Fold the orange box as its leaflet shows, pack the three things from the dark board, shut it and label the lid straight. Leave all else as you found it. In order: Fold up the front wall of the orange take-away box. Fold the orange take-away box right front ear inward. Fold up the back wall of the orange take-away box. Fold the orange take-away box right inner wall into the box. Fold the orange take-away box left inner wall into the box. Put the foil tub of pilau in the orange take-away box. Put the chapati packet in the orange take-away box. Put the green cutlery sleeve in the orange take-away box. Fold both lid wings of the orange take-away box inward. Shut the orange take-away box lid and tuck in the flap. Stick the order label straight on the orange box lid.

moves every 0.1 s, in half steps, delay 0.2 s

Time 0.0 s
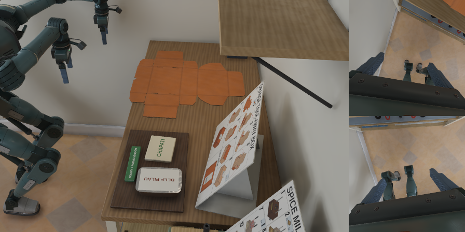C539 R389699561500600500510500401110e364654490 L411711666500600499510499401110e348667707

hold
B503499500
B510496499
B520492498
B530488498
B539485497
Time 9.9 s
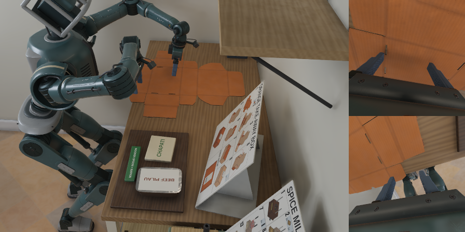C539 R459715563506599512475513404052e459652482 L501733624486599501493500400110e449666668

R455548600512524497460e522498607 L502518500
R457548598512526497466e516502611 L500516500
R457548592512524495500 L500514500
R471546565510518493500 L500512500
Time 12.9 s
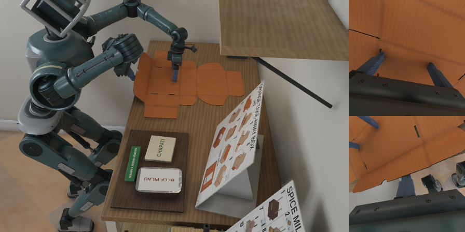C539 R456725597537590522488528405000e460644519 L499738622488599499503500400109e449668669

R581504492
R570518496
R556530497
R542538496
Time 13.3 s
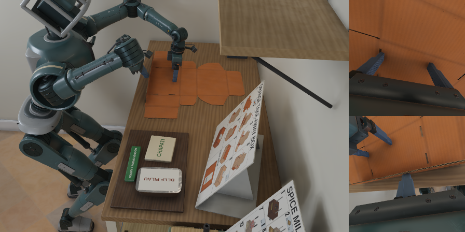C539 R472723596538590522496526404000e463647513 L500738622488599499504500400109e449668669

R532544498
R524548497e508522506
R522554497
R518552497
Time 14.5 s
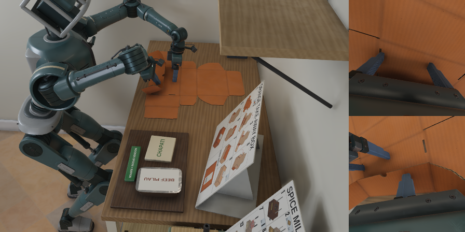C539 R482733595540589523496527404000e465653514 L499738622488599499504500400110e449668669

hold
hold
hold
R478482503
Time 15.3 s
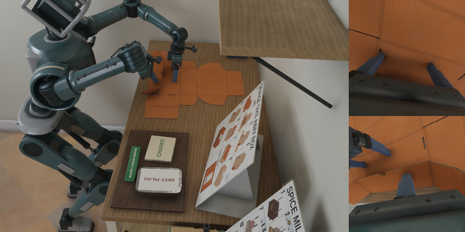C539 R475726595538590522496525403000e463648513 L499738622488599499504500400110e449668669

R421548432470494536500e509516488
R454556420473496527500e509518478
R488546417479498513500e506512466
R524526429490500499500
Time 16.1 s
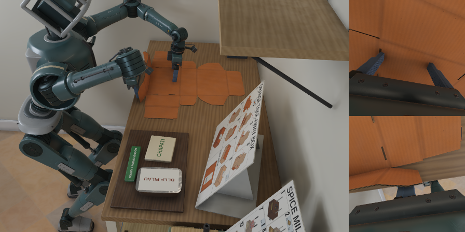C539 R463735570518598502497502400000e463651498 L499738622488599499504500400110e449668669

R564490533517498519500
R551496553513496523500
R537506566507496522500
R514512571499498518500
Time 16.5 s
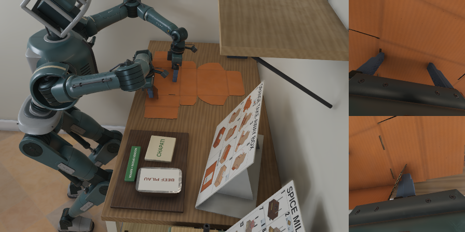C539 R476734572509599514496514401000e465657493 L499738622488599499504500400110e449668669

R494514574493498514500e510514585
R470514567493498510500
R457512556
R466508532500500502500
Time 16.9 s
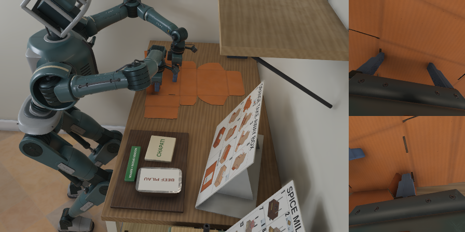C539 R479736588494599513497513401000e468663511 L499738622488599499504500400110e449668669

R492504508
R525500479500500498500
R549498452500502494500 L494512504500500504460
R548492422505504488500 L499480518500502500460e489484509
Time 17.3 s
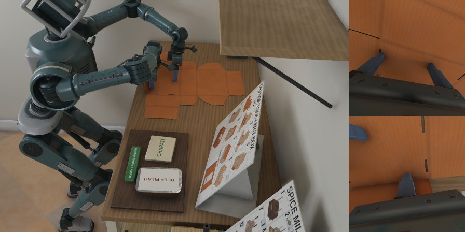C539 R474737593492599513497512401000e468664513 L499738622488599499504500400110e449668669

R537484402507502482500 L510448543500504494460
R545478402501502480500 L530444574499504484460
R567480415491502480500 L543474602499506476460
R592488433485502483500 L550496617499508474460
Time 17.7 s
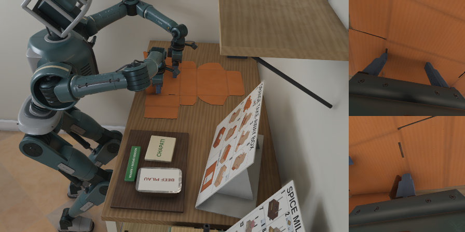C539 R484734576503599516497516401000e466660494 L501731628492600500502500400086e444665673

R603494441483502487500e500494506 L552502615501508474460
R603512449482502491500 L553520603501506476460
R588526459484500491500 L546542587501502480460e485520517
R553536475490500493500 L529548552501500488460
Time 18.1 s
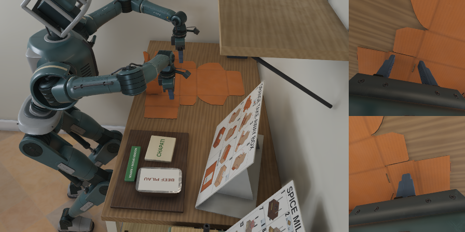C539 R503732562514599505496506400000e465659493 L512730652510599499497500400050e436668682

R518534491 L511540517500500496464
R500522500 L500522500
hold
hold
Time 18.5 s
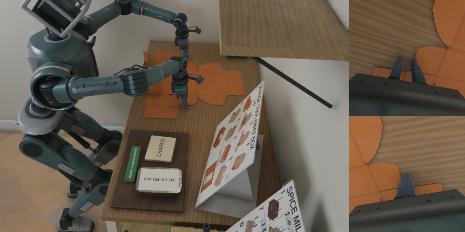C539 R513738557517599500496500400000e467663495 L517738661517599499496500400019e436671683

R500504502
hold
hold
R499502490 L501504482
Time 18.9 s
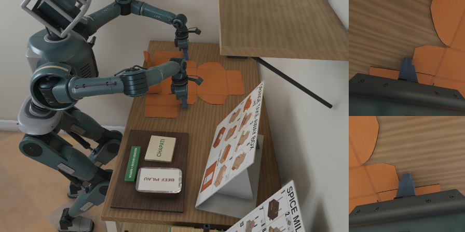C539 R513739557518598499496500400000e467663495 L516739661517598499496500400000e436671683

R497502480 L502502464
R499502484 L501502452
R500502498 L500502458
R502502506 L499500476
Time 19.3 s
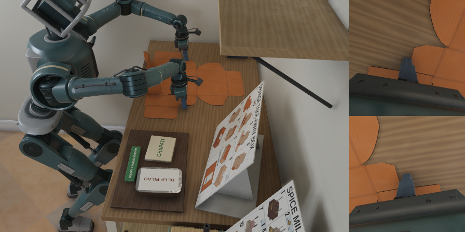C539 R512739555518598500497500400000e466663493 L517739657517599500496500400000e437671682

L499500484498500500500
R500498508506500500500 L499498486492496500500
R499494510514500499500 L499494488482490501500
R499488512524500499500 L499488488472486503500
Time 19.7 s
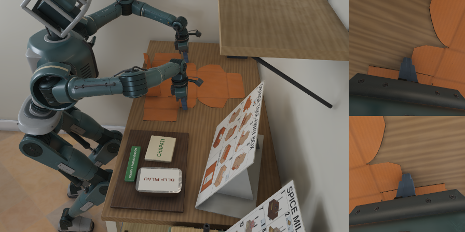C539 R513739554517598499496500400000e466663492 L516739654517599500498500400000e438671681

R499484514532498498500 L499486488464484502500
R499484514538498498500 L499484488460482504500
R499484516540498498500 L499484486458482506500
R499482518542498498500 L499484484458486506500
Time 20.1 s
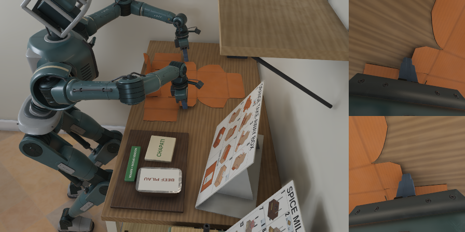C539 R513736555518597519496520402000e464665482 L516736654517596480510478403000e435673684

R499482520542500498500 L499486482458492506500
R499482522542500498500e480526455 L499484478456494506500
R499480526542498498500 L499482472458496506500
R500482534528498499500 L498484466472500503500
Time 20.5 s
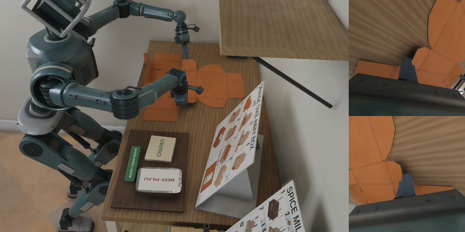C539 R513733556519587545496547412000e459671471 L516732652516587453519451415000e433678686

R502484536 L498484464490504497500
R501482548498500500500 L498484454504506494500
R501488554490500499500 L499486446512510493500e508476492
R503498556484500501500 L499496444518512493500
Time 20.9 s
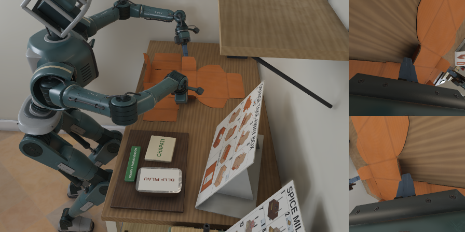C539 R513729565519582555497556417000e461672472 L516729644516582444517442420000e433678686

R501508554480500501500 L499506444522512493500
R501522550476500501500 L499522448524512493500
R503532548474500501500 L500532452526512493500
R504536546478502501500 L500536454524510495500
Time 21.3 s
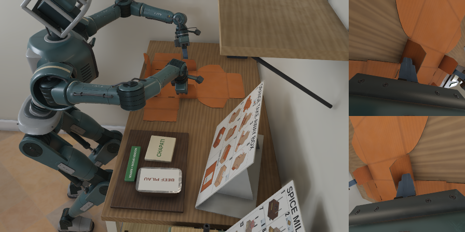C539 R513730576519589542497544410000e466668488 L515730632516589456507455411000e437674682

R506530544482502501500 L502530454520508495500
R502518530490500499500 L502516468512506497500
R501502510 L501500490502502498500
R501472490510500499500 L501462516486502499500
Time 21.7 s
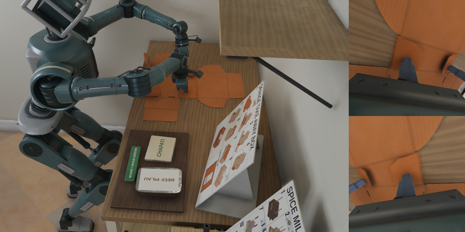C539 R514736584518594530496531405000e469668501 L516736624516593468500468405000e441673678

R499442478518500499500 L500424536480504503500
R498430462512498503500e487472445 L499414554503506510500
R497434452498496508540 L497428556535510520540
R498446454477496515500 L490454538546512540500
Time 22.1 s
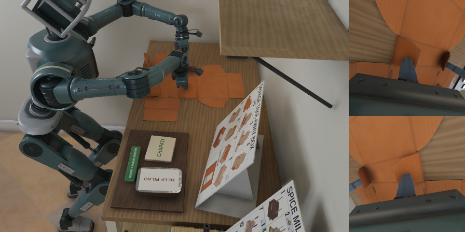C539 R514726580518591537497538408000e467665494 L516724631513592464498464407000e439670680

R502462466459496520500 L481478517543510558500
R509478488455496524500 L478492503535508562500
R516492503461496524500 L478494497527506557500
R514498507469496522500 L480494493521506549500
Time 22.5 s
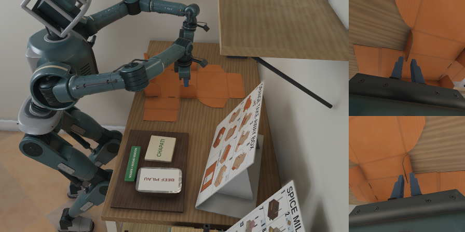C539 R514718573507598518496519402020e467660498 L513717635481598490498489401024e449664666

R506500504483498513500 L488498493513504527500
hold
hold
L500500500500500500500
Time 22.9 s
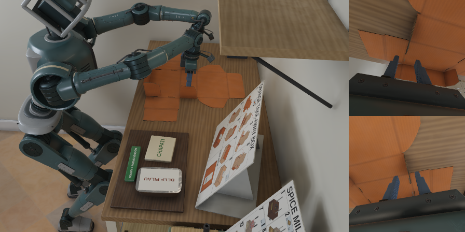C539 R516717574494600501497500400040e467661519 L510716634455589502496500400040e460667646

R502500500
hold
R502508500 L500500502
R502534496 L502498504
R500558492498502500482 L504496508e500492492
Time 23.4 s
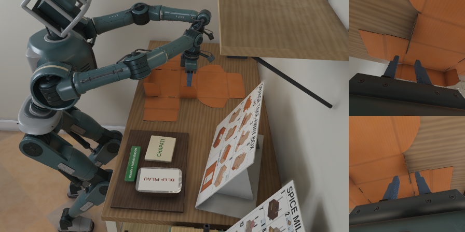C539 R516717574494600501496500400040e467662519 L510716634455589502496500400040e460667646

R500568496
R502560502500500500461
R500536504
R500512500
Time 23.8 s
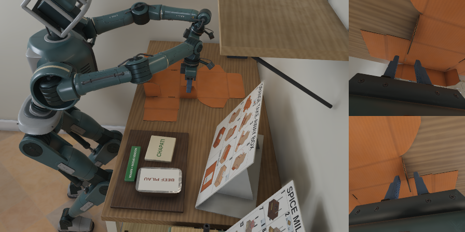C539 R516729573494600500496500400025e468668518 L510716635455589502496500400040e460666645

hold
hold
hold
R500498500500502494500 L500502500
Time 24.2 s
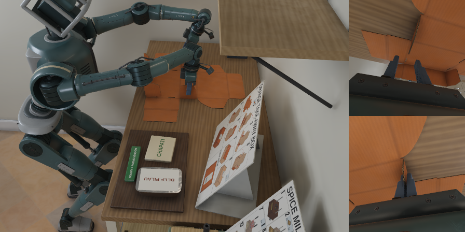C539 R516732573494600500496500400003e469668518 L510716635455589502496500400040e460666645

R496492502499502476500 L500506500
R490486503496500458500 L498514500500500500497
R482484503495500444500e482426459 L496528500
R478484503495500436500 L496540500500500500489
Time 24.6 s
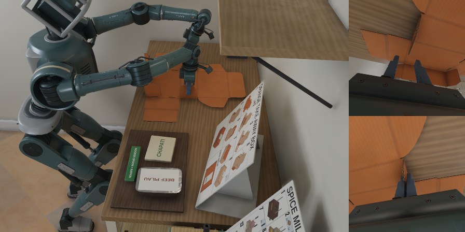C539 R516731574502600500495500400003e468666515 L510716635455589502496500400040e460666645

R476486501497500434500 L496546498
R476490501497500442500 L496542496500500500471
R484496501498500466500 L496526498
hold
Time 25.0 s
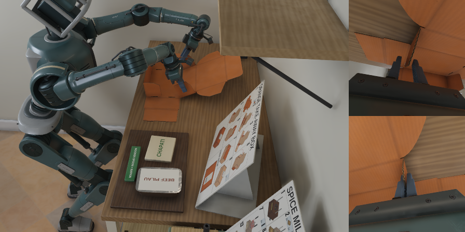C539 R511727574550587498495500400003e463648510 L509725635455589502496500400024e460670647

R502500500500500498500
hold
hold
R502500496498502498520
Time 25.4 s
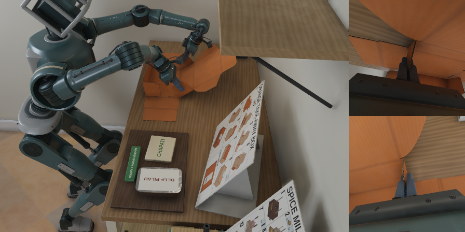C539 R510727575557582498496501400003e462647510 L509727634455589502495500400003e460670648

hold
hold
hold
R494490500500500500508 L502502500500500494500
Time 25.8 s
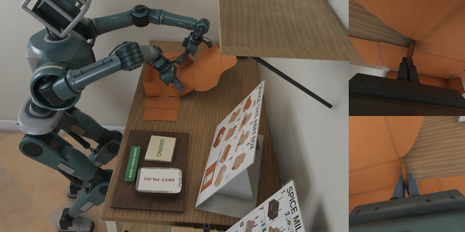C539 R510727574558582498496500400019e462647511 L508727635454589502496500400002e460671648

R470458502 L496502500499500482500
R444428499502500502490 L490502497500502468500
R431428482506500506500 L486504497498502462500
R428444458511498513500 L486506497498500462500
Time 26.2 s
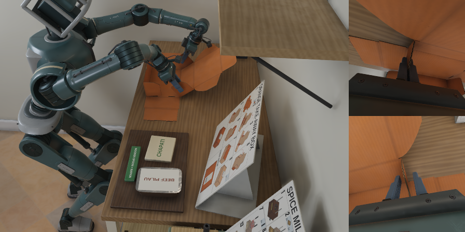C539 R508723574558581498496500400031e461644510 L508727635458591502496500400002e458669652

R429470436519498519500 L486508497498500464500
R432488420523498525480e465504366 L486510497498502464500e451482562
R439504411525496525500e459522358 L486510499498502464500
R445516407523496521500e451538359 L488512499498500464500
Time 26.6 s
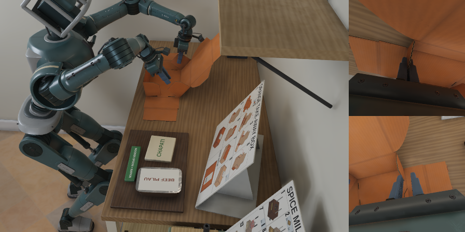C539 R493711567551586505496508400021e455637494 L505728635485599501496501400002e448663668

R455532404519498517500e445554369 L488514499498500464500
R467542404515498513500e438566381 L488514499498502466500
R473548406513498511500e432576390 L488516501498502466500
R474554415514498509500e427576406 L488516501498502466500
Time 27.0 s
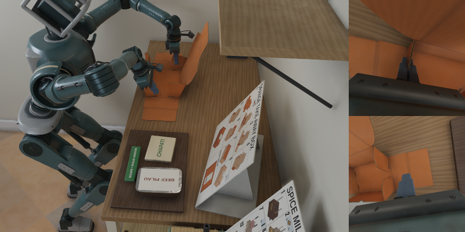C539 R480715544537590522496525403000e441648458 L502729634516599500496501400002e434662682

R481570439510498507500e449568439 L488518501498500468500
R488578467506498504500e476558465 L490516499499500472500
R495550488502500502500 L494512500499500484500
R498516496
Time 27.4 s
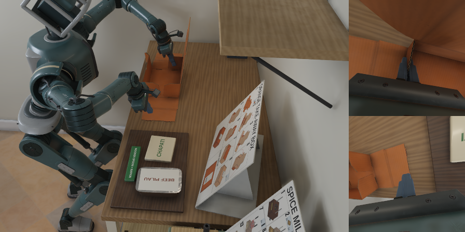C539 R475728529531590531496534406000e430663443 L500731634541591498496500400002e425665689

hold
hold
R490506505500504500500 L500506504492500502500
R481512511500506500500 L500506506482502503500
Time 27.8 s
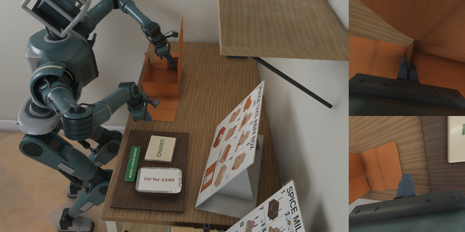C539 R475732528531590531496534406000e430664443 L500732634546589498496500400002e424665689

R485512517 L500506506478502505500
R495508520 L502506506482500503500
R501504528 L502506504490498503500
R504496536
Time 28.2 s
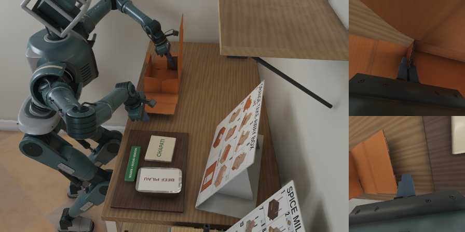C539 R472734530532590530494534406000e432664444 L500732635545588487495488401002e421668692

R504480534 L500506500508500500500
R503464528500500500515 L500508498518500499500
R507454526 L498508492520502501500
R511452525502500500535e507468518 L498506494516502503500
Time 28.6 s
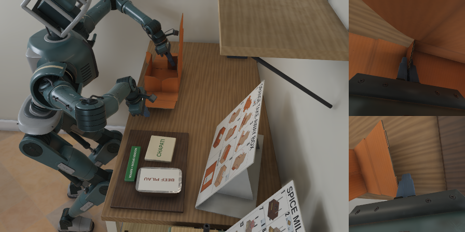C539 R472730538532590530493534406000e439660450 L500732635546588491496492400002e422667691

R517450529506500500500 L498508496510502501500
R520452537512500499534
R526460547524500497500
R529470556534500498528
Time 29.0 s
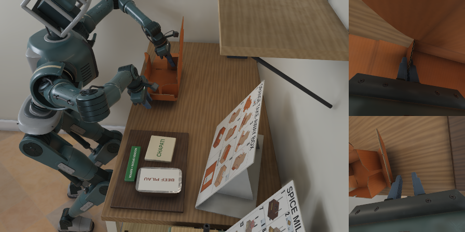C539 R476720544532588534493538408034e441655453 L500732634546589498496500400002e424666690

R535484564538500498500
R536496570540500496514
R528504576534500498500e537524528
R520510575526500497497e542518538
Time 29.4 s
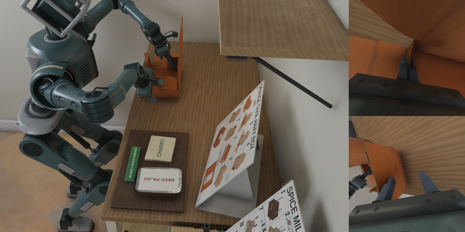C539 R482716558534575557494562421066e444660455 L500732634547588498496500400002e424666690

R512512571514500499500
R507512564502500500490
R507514558486500501500
R505518552472500501496
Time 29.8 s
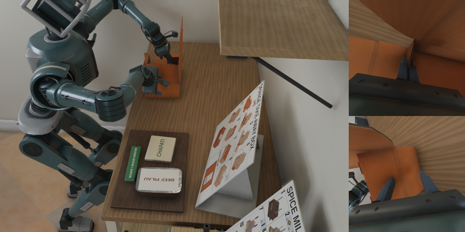C539 R485718573534568565495570429055e454662465 L500732634547588498496500400002e424666690

R498524538450502499500
R489534517434504499495e527430634
R480540503428506492500
R472548499431506486491
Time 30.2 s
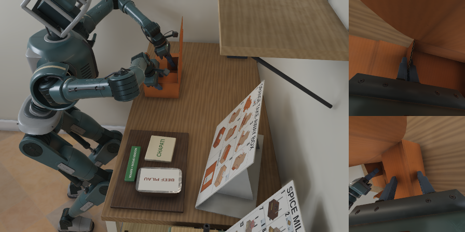C539 R485722580535585540494545411047e461652487 L500732635547588498496500400002e424666690

R468540492441506483500
R465530488447502483490
R473526475451500487500
R488528465456500496500
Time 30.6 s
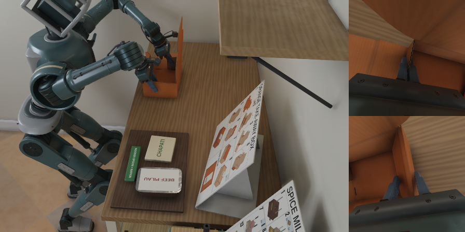C539 R479729580545589504493507401034e462645508 L500732634547588497495500400002e424666690

R508522468472500501500
R521518475486502503483
R521518479
R515516483494502506500
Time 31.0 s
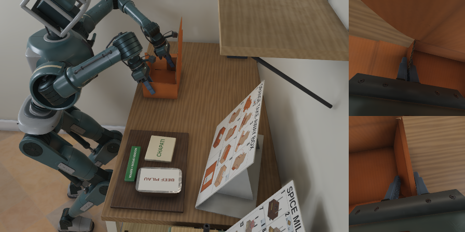C539 R478731577550585485494486401034e460644522 L499732634546589496494499400002e424666690

R507516486495506528500 L504506506
R505516488493510550492
R504524492494508542500
R502532496
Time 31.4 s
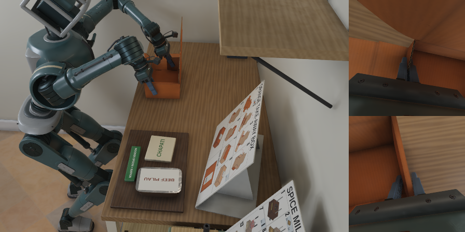C539 R480732575535593484494486401024e462647516 L499732634546589497495500400002e424666690

R502538498
R502542496494502504490
R502532496
R502522498496502500500
